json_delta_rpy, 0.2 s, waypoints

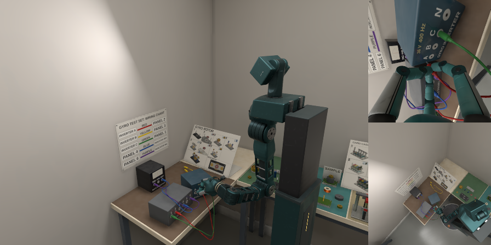R 329 182 92, 80 5 -59, -56 39 -73, 1, tips 0 -2 144, 11 6 149, -11 6 149. Base. Camera -456 961 867, 72 -62 -31, -67 -75 -4

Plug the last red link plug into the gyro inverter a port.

{"arm": {"position": {"x": 5.9, "y": 1.8, "z": -29.2}, "rotation": {"roll": -0.1, "pitch": 0.3, "yaw": 0.0}, "grip": 0.15, "thumb": {"thumb_x": 0.0, "thumb_y": 8.1, "thumb_z": -5.9}, "index": {"index_x": -35.0, "index_y": -16.0, "index_z": -31.0}, "middle": {"middle_x": 34.9, "middle_y": -16.0, "middle_z": -30.9}}, "base": {"forward": 0.1, "left": 0.0, "turn_left": 0.0}}
